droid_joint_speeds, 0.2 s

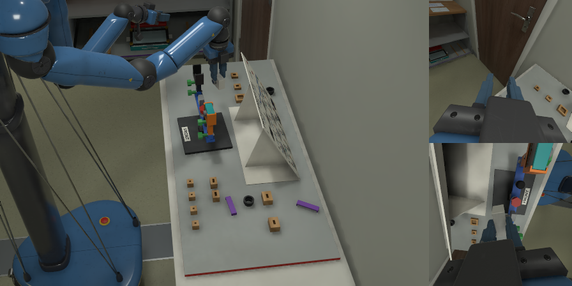R joints -33 50 59 0 -109 103, 590 117 279, 0 1 -100, -94 -35 -1, 23. L joints 43 -10 127 0 -54 0, 423 531 284, 65 61 -45, 68 -73 0, 30. Torso joints 751. Base. Camera 378 -1317 1348, 10 71 -70, 99 -13 0

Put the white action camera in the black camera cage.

[-0.41, 0.37, -0.40, -0.03, 0.03, 0.95, 0.87, 0.00, 0.00, 0.00, 0.01, 0.00, 0.00, 0.68, 0.000, 0.000, 0.000, 0.00]
